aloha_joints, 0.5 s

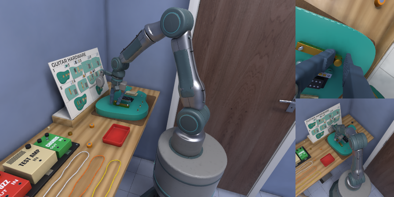R joints 14 17 117 8 37 54, 514 -102 71, 18 4 -98, 95 26 18, 25. Torso joints 98. Base. Camera 58 655 575, 26 -84 -47, -94 -34 9
[0.250, 0.293, 2.049, 0.144, 0.639, 0.947, 0.27, 0.098, 0.000, 0.000, 0.000]

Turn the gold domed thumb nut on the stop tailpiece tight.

[0.297, 0.314, 2.017, 0.159, 0.652, 0.891, 0.26, 0.098, 0.000, 0.000, 0.000]
